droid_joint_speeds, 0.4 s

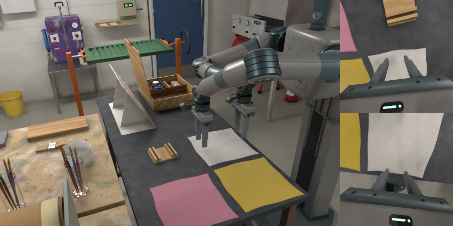R joints 73 11 -91 123 -107 96 -76, 391 34 54, 0 0 -100, 13 -99 0, 55. L joints 103 15 -126 97 -79 57 -99, 597 61 55, 0 0 -100, 13 -99 0, 56. Torso joints 752. Base. Camera 935 1107 791, -16 -87 -47, -98 20 -4

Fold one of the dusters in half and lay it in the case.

[-0.07, 0.01, -0.08, -0.06, -0.11, -0.06, -0.05, 0.57, -0.10, -0.03, -0.02, -0.06, -0.07, -0.05, 0.01, 0.56, 0.000, 0.000, 0.000, 0.000]
